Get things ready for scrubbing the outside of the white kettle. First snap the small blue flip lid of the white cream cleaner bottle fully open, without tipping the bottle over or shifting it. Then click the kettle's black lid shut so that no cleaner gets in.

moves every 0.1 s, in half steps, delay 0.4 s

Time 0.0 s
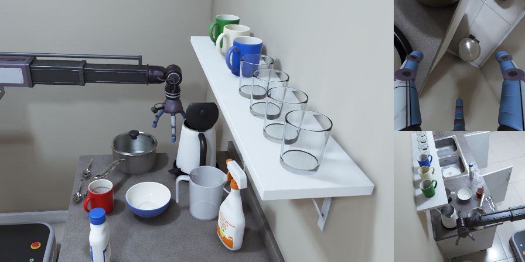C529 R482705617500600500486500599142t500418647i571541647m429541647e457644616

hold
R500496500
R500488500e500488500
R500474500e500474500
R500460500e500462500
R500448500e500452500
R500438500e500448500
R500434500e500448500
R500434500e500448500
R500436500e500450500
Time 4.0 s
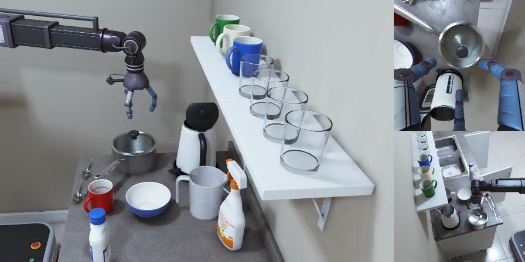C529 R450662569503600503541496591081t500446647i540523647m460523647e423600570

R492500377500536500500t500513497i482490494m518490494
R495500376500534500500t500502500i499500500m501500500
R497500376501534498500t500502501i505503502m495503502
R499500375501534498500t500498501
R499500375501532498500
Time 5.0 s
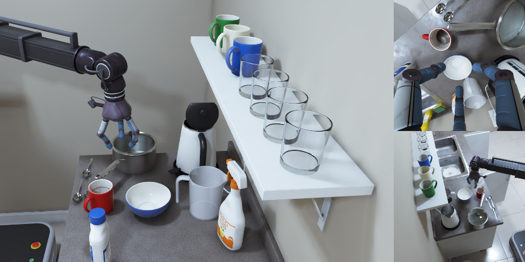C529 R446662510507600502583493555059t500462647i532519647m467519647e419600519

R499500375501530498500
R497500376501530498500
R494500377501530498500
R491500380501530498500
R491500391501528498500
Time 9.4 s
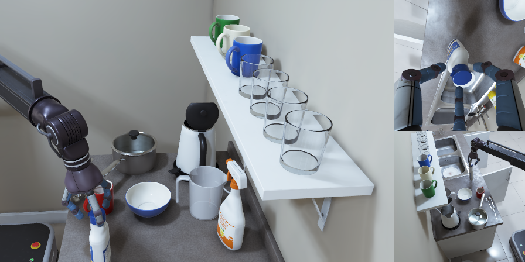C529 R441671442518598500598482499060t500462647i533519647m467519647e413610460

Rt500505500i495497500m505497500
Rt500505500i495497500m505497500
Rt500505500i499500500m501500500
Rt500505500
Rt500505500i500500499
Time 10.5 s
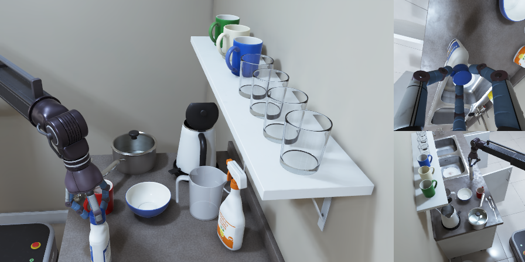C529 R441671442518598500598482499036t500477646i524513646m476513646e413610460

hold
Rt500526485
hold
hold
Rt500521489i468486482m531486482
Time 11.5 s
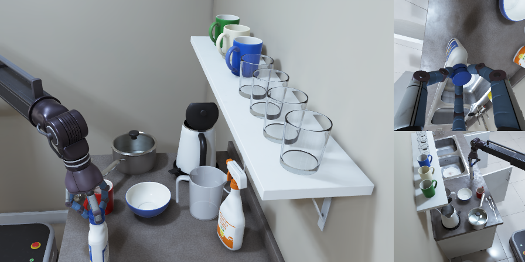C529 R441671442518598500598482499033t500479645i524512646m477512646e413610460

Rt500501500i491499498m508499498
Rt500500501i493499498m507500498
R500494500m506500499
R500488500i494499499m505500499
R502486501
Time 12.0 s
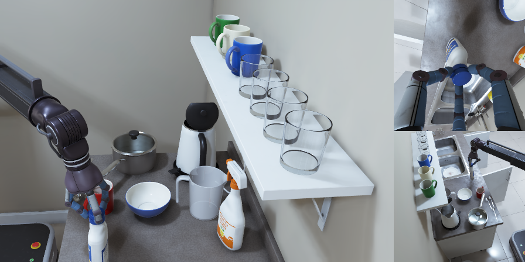C529 R441671442518598500598482499036t500477646i524514647m476513646e413610460

Rt500500499i495499499
R500496500m505499499
Rt500501499i495498498m504498499
hold
hold
hold
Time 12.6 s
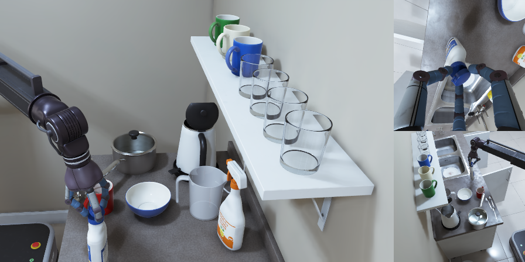C529 R441669442518598500598482499037t500476646i525514647m476514647e413608460

Rt500499500i497500499m502500499
Rt500494501i501502500m498502500
Rt500490501i504504500m495504500
Rt500491501m495504500
Ri503503499
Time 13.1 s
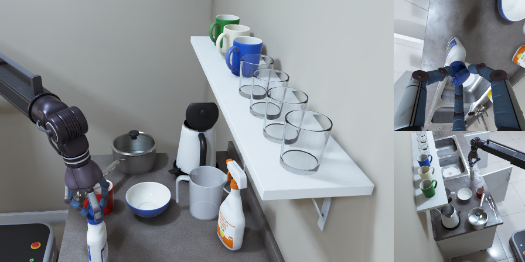C529 R441669442518598500598482499037t500477646i525513647m476513647e413608460

Rt500498500i501502499
hold
hold
R499498502500500494500i499499500
R497494501499500487500
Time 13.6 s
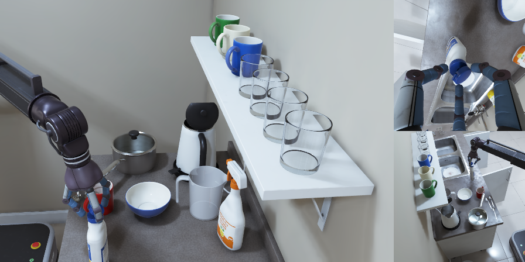C529 R441669442518598500598482499052t500466647i530517646m470517647e413608460

R496492500500500483500
R496490500500500483500
R498494499500500489500
hold
hold
hold
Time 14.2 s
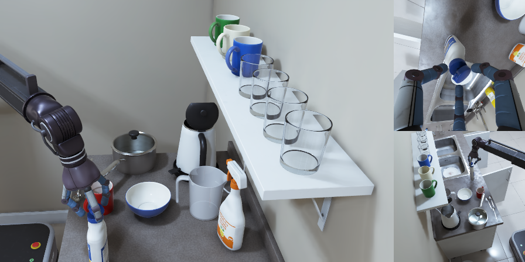C529 R441668442526597500597474499052t500466647i530517646m470517647e407608460

R507494503501500492500
R517490507499500485500
R523486507499500480500
R524484505499500480500
R525480501499500476500
R526474499500500472500
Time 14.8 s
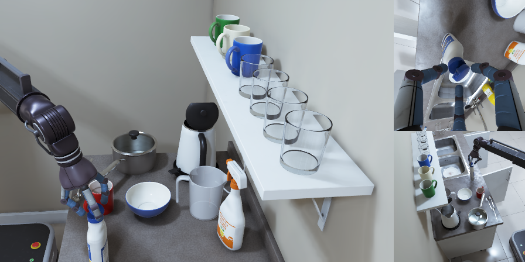C529 R442667442532595500595468499052t500466647i530517646m470517647e405608461

R532476502501500477500
R538484502499500485500
R543492500
R543500500
R535504499501500503500
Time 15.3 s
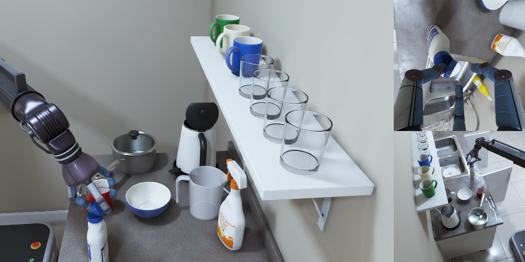C529 R448662442549587499587451499052t500466647i530517646m470517647e401608462

R528506500500500504500
R517504500500500504500
hold
hold
hold
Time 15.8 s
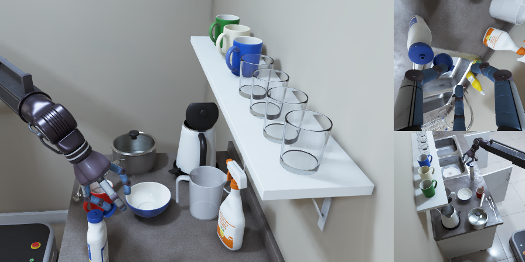C529 R457661442552585499585448499052t500466647i530517646m470517647e409609461

hold
hold
Rt500499500
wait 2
R495482517506500485500t500504500i496498500m505498500
R493464536513500471500
R508456563522502466500t500504500i496498500m505498500
R530456583526500472500t500504500i496498500m504497500
R555466596528500479500t500504500i496498500m504497500
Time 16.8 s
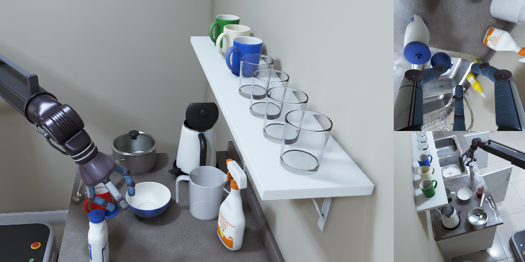C529 R459661443551586500586449499052t500466646i529517646m470517647e409609461

R564472600529498486500t500504500i496498500m504497500
R568476602530498490500t500504500i496498500m505497500
R568480600530496495500t500504500i496498500m505498500
R570484600529496496500t500504500i496498500m505497500
R571486599528496500500t500504500i496498500m505497500
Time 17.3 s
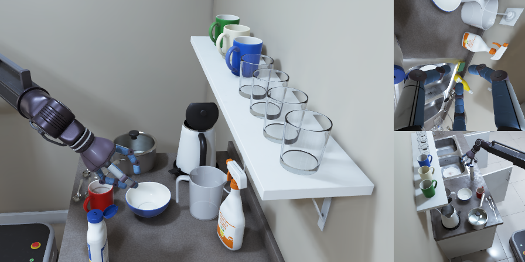C529 R465652460569571514573433488037t500473646i523514646m477513647e407608471

R570486600527496502500t500504500i496498500m505497500
R570486600525496503500t500504500i496497500m505497500
R570488600523496507500t500504500i496497500m505497499
R570490602522494509500t500504500i496497500m505497499
R569492604522494509500t500504500i496498500m505497500
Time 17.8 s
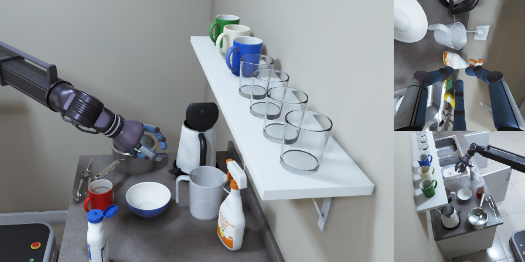C529 R482648484570564531571435474023t500479646i518511646m484509647e421609482

R567494603522494511500t500504500i496498500
R563496602519496512500t500504500i496498500m504498500
R559498602517496511500t500504500i496497500m505497500
R550502597515496512500t500504500i496497500
R542504591510496513500t500504500i495497500
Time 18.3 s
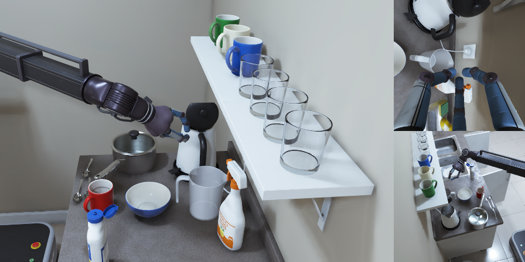C529 R498645509565561546576445465009t500486646i512507647m491505647e439608496

R532506583506496511500t500505500i495497499m502499499
R521506577505498510500t500505500i495498499
R507504569t500504498i494497497m506497497
R495502567t500505497i492496496m507496496
R489500562
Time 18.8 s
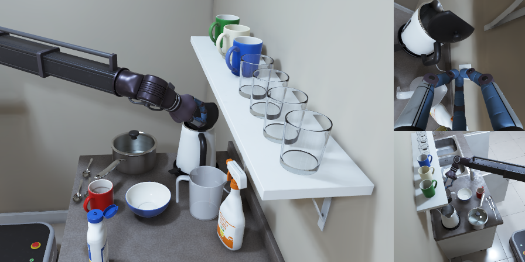C529 R510646532557561555582457462000t500491647i508504648m494503648e454608512

R489500562
R490502558497500501500
R491504557
R488506558497500503500
R488508558496500505500t500504498i493496496m506496496
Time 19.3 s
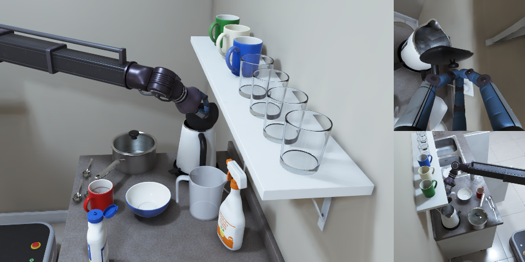C529 R511647549555562556584461462000t500492647i507504648m494504648e454608525

R489512560493500506500i494496496
R492518559490500509500
R493526551487500512500
R496532539485500516500
R498524523489500513500
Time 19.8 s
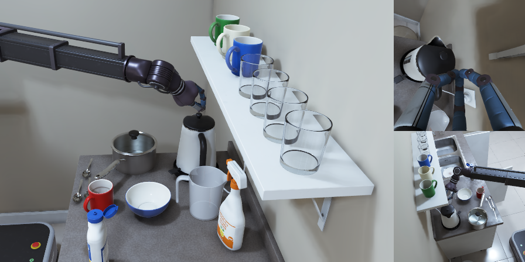C529 R508648562553565554584462462000t500492647i507503648m494503648e452608539

Rt500504498m505496497
hold
hold
hold
R500502500
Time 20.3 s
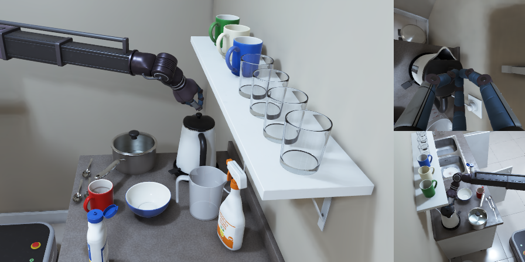C529 R507654572547574548588467466000t500492647i507503647m494503647e454608550

R500512500t500504498i495497497e501512498
R500526500e501528498
R500540500e501540498
R500542500m505497497e501542498
R500534500e500534500
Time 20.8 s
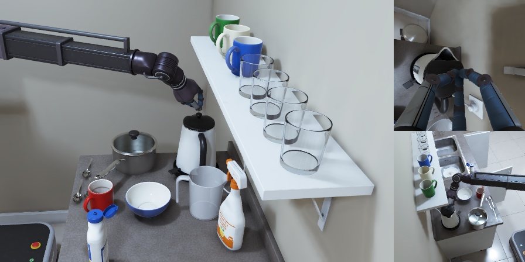C529 R507655572547575548588467466000t500492647i507503647m494503647e454609549

R501520496t500512493i481489487m518489487
Rt500519486i468481472m528479473
Rt500523483i463477463m533475465
R509510493i463478463
hold
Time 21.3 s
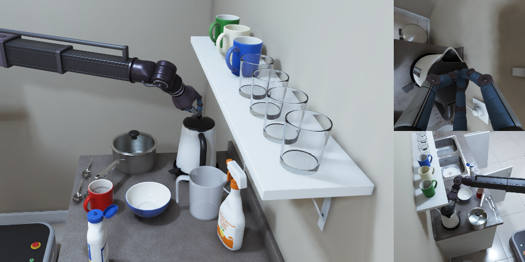C529 R506661573547573549588466466000t500498643i508505648m497508647e454616550

hold
R499488480508500490500t500519487i465480467m531477469
R486466469518500481500t500501496i482490484m513488486
R461448451527500476500t500482502i510508497m485505499
R436442439524500477500t500470503i525517499m471513501
R423452427518500481500m470513503
R425468423514500486500t500480502i518511502m479508502
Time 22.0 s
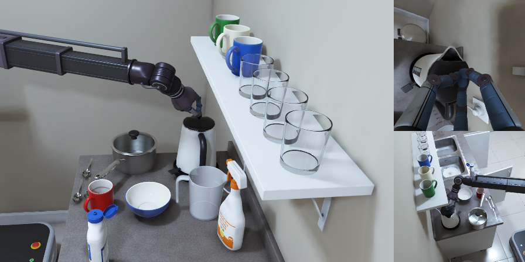C529 R506659569551569552586464464000t500497643i508502647m499508645e450617545

R428478425508500490500
R436486434506500496500
R457492455t500498500
R482498480
R497500497500500500500
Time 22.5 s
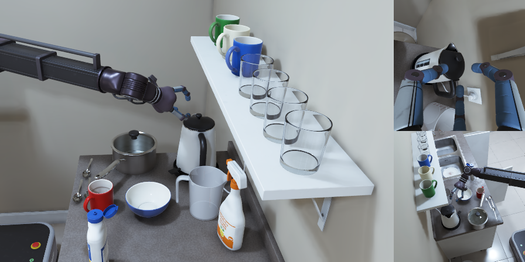C529 R490649554560552561580457458058t500464647i532518646m468519646e430616527

hold
hold
hold
hold
hold
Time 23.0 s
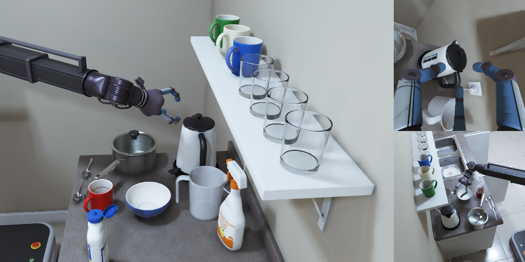C529 R484648548560551562580457457060t500462647i533519647m467519646e425616522

hold
hold
hold
hold
hold
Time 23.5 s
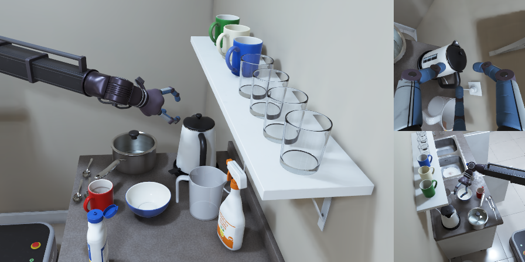C529 R484648548560551562580457457060t500462647i533519647m467519646e425616522

hold
hold
hold
hold
hold
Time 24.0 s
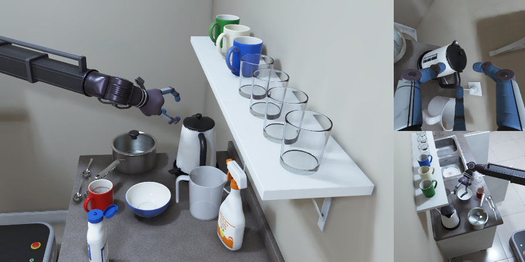C529 R484648548560551562580457457060t500462647i533519647m467519646e425616522

done
